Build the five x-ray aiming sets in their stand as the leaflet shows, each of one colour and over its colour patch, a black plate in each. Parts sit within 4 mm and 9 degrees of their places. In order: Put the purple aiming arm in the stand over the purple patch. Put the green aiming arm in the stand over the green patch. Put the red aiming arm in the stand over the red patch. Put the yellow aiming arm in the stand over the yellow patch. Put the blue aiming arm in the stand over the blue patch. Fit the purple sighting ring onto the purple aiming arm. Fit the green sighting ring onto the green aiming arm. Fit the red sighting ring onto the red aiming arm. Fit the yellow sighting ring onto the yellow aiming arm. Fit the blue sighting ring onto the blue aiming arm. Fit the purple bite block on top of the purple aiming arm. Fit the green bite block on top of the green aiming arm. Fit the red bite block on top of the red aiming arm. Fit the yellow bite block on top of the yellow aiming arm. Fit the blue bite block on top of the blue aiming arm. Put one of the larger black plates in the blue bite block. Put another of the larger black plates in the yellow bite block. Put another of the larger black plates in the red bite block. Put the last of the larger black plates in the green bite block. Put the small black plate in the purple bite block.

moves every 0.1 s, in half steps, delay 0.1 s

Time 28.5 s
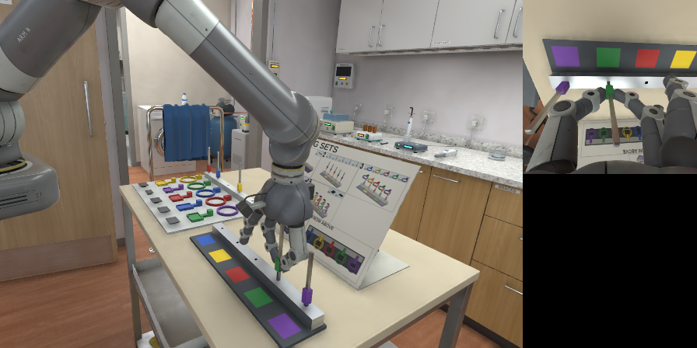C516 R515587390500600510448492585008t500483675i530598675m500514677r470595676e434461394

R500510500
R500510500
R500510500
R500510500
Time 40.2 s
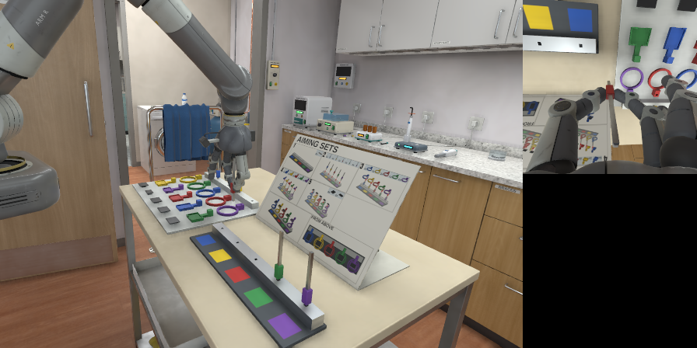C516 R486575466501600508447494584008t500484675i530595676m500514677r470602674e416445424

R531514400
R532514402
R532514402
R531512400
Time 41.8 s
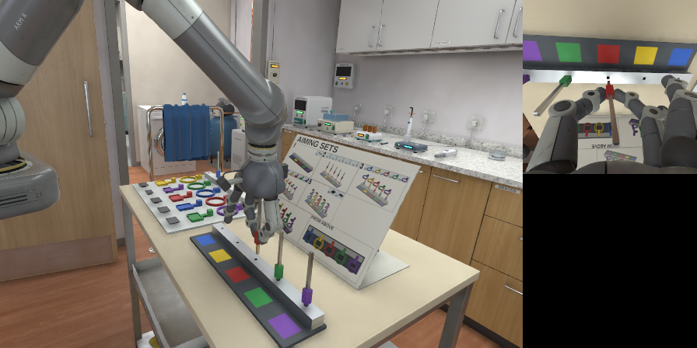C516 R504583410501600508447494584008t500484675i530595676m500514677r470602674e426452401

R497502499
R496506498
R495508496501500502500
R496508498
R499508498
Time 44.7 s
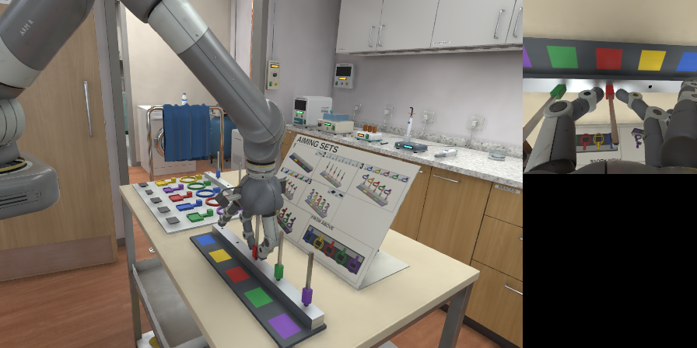C516 R503591409500600508447493584020t500477675i530621660m500521678r470617664e430456401

R500486500i500505496r500509492
R500466500t500498500i500505496m500501500r500505496
R500438500i500505496r500504496
R500414500r500501498
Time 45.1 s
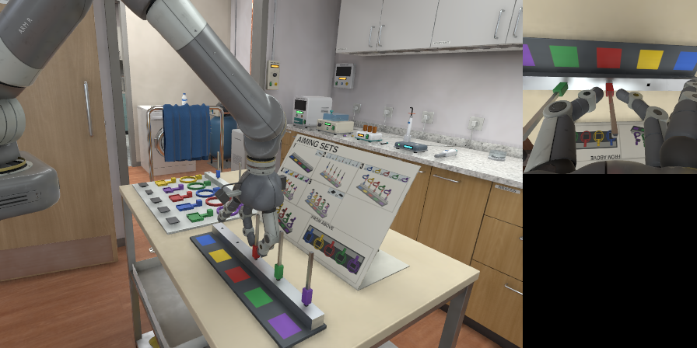C516 R503589409500600508447493584021t500477675i530622659m500521678r470623659e428454401

R498400504r500501499
R498402513
R495424538
R492452565
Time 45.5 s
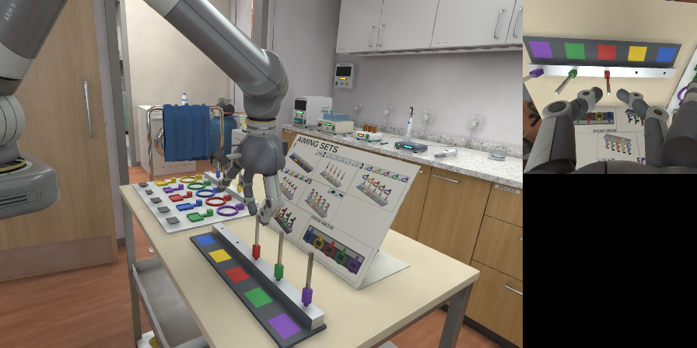C516 R503570409501600508447493585024t500475675i530625657m500522678r470625656e419446402

R488478589
R484494602
R484502607
R486502609499500498500
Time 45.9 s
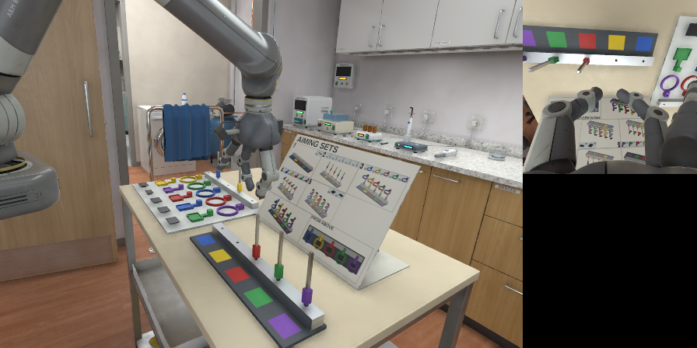C516 R500561428500600508447493585024t500475675i530625657m500522678r470625657e415443409

R486504609
R483504608
R484502607500498500500
R484502607
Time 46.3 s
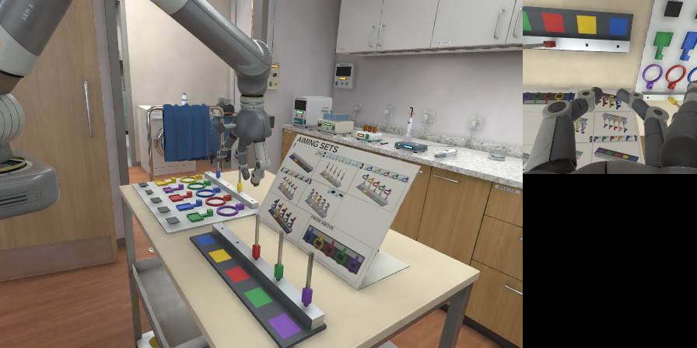C516 R498561449501600507447494585024t500475675i530625657m500522678r470625657e415444418

R483504608
R484504607499500498500
R484504607
R483502608
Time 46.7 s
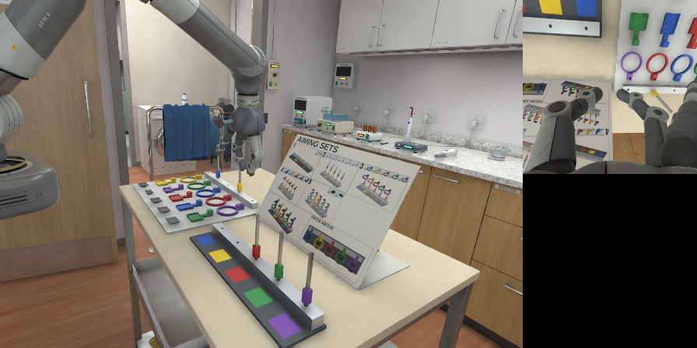C516 R494562476501600507447495584024t500475675i530625657m500522678r470625657e417447428

R484502607
R484502607501498497500
R486504601
R486502594
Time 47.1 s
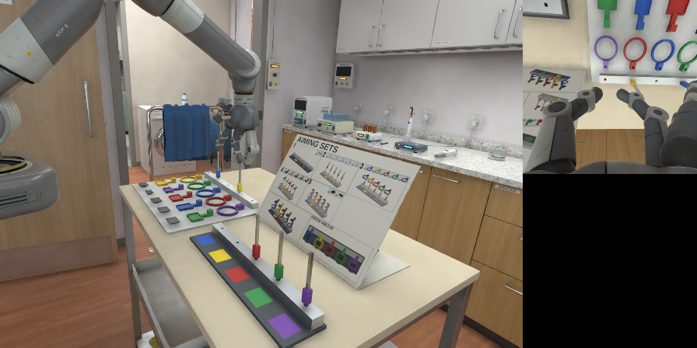C516 R491563499502600506446496584024t500475675i530625657m500522678r470625657e419452439

R490502573
R491502552500500500500
R494500534
R498500520
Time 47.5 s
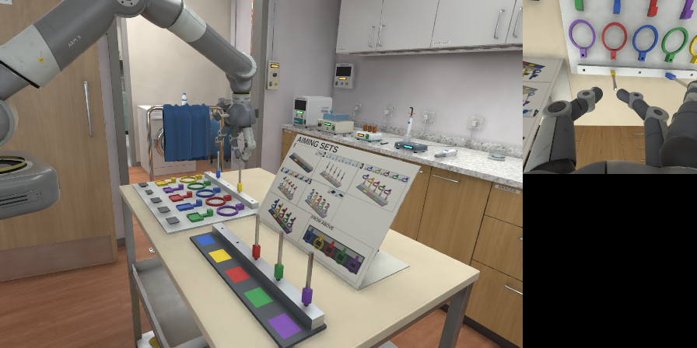C516 R488563516502600506446497584024t500475675i530625657m500522678r470625657e420458448

R500500507
hold
hold
hold
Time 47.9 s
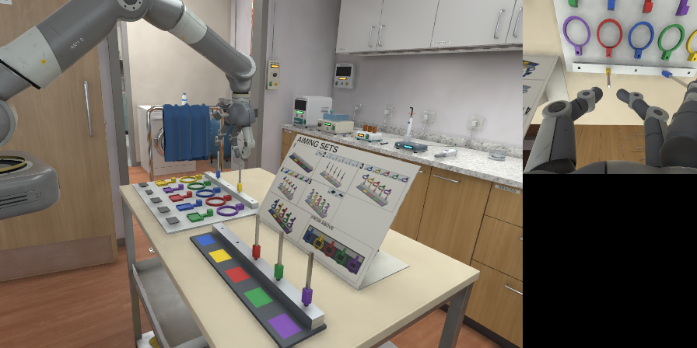C516 R488563519502600506446496584024t500475675i530625657m500522678r470625657e421459450

R500514500
R500530500
R500556500
R500574500503500501500
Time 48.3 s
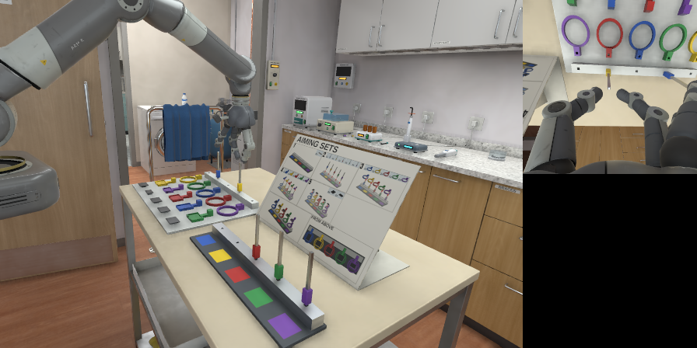C516 R488567519502600506446496584024t500475675i530625657m500522678r470625657e421460450

R500582500
R499578498
R498562501
R498544501t500502500m500498500
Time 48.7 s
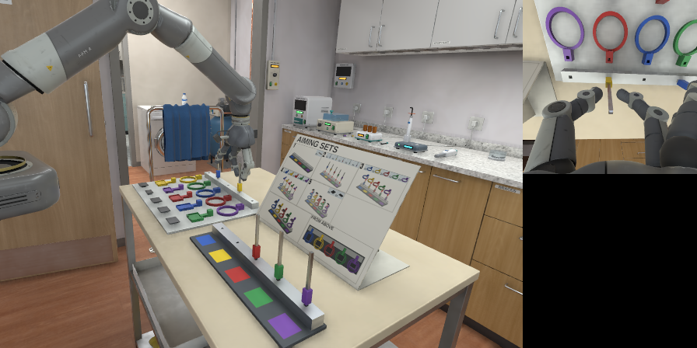C516 R488581519502600507446495584024t500475675i530625657m500522678r470625657e426466453

R500530500t500503499i500498502m500494498r500498502
R502518499t500502500i500499500m500499500r500499500
Rt500504499i500498502m500494498r500498502
R499502498t500500501i500501499m500502501r500500499
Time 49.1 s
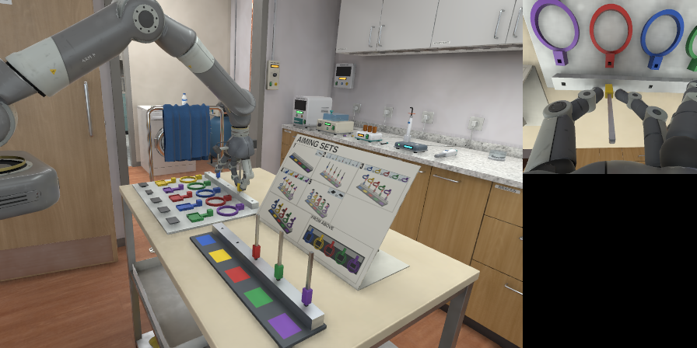C516 R488591519502600507446495584018t500477675i530624658m500519677r470625657e428470454

Rt500503500i500499501m500495499r500501499
Rt500501501i500500499m500500502r500503497
Rt500504500i500501499m500497501
Rt500504500m500498501
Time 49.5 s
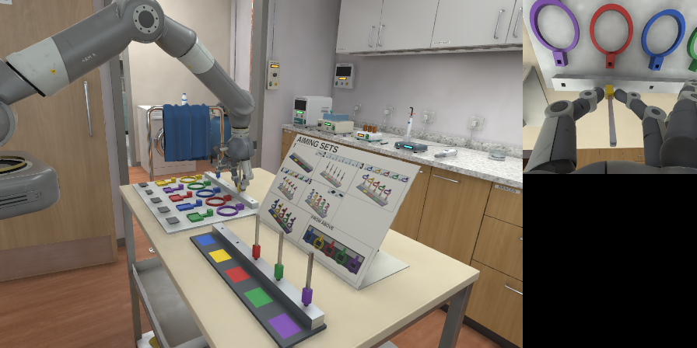C516 R488591519502600507446495584014t500479675i530621660m500516677r470621661e428470454

Rt500504500m500496500
Rt500501500m500498499
Rt500508497i500501499m500486494r500502498
Rt500515493i500497503m500475487r500498502
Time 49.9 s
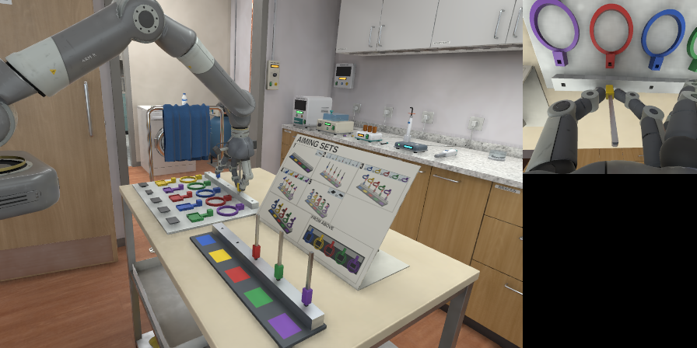C516 R488591519502600507446495584011t500481676i530622659m500516678r470621661e428470454

Rt500519491i500493506m500471485r500494505
Rt500518492i500491507r500492506
Rt500519491i500491507m500470485r500492506
Rt500520491i500493505m500469484r500493505
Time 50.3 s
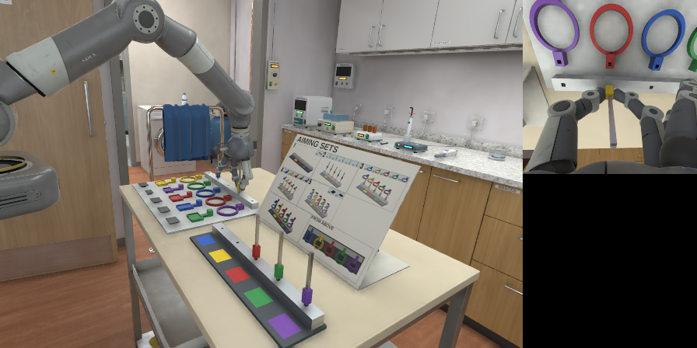C516 R488591519502600507446495584008t500483675i530616664m500514677r470616665e428470454

Ri500495504r500494504
hold
R500496500
R500486500r500496502
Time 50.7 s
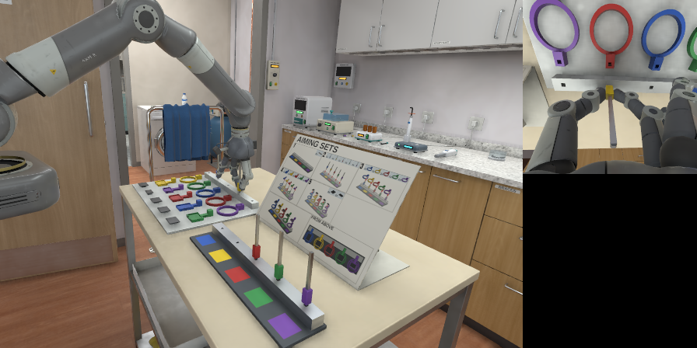C516 R488591519502600507446495584007t500483675i530609670m500514677r470608670e428470454

R500470500
R499446498t500519491m500470485r500496502
R499426491r500496502
R500434469r500495502
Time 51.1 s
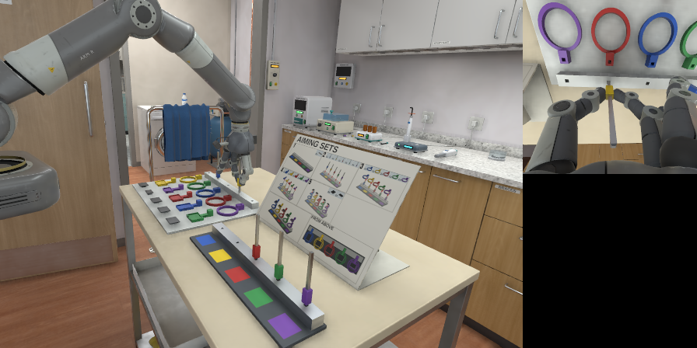C516 R488585519502600507446495584007t500483675i530606671m500514677r470604672e426466452

R502456445
R506482420r500496502
R507498405r500495502
R507508398
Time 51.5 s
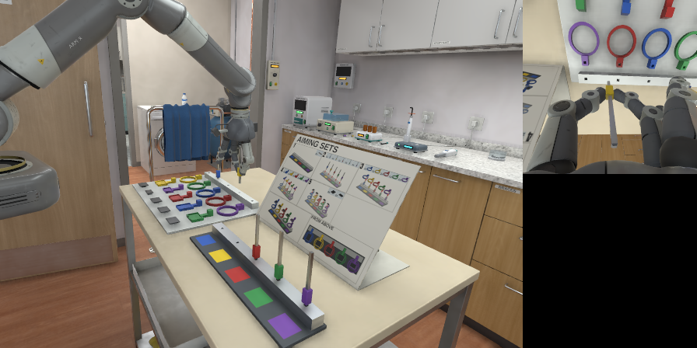C516 R488575510502600507446495584007t500483675i530606671m500514677r470599674e423458444

R507510398
R507510398501502502500
R506510396
R504510397
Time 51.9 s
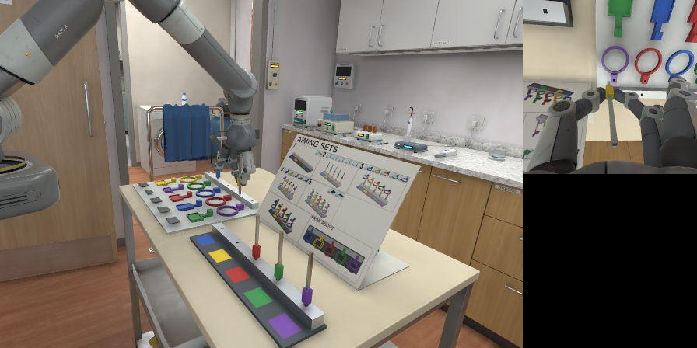C516 R489577485502600508446494584007t500483675i530606671m500514677r470594676e422452432

R505510399499500503500
R505510399
R507510398
R507510398
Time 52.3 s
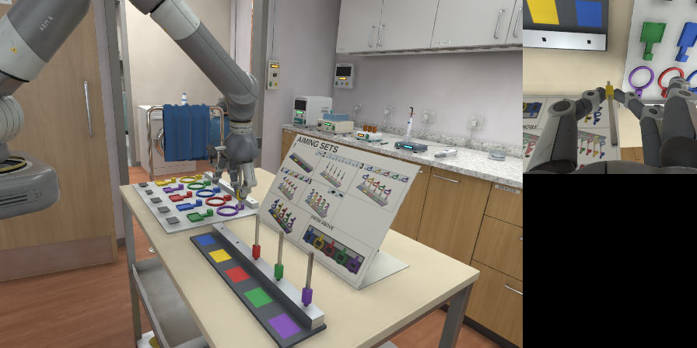C516 R490579465501600508447494584007t500483675i530606671m500514677r470594676e421448421

R505510399
R505510406501500502500
R504508416m500471486
R502506433
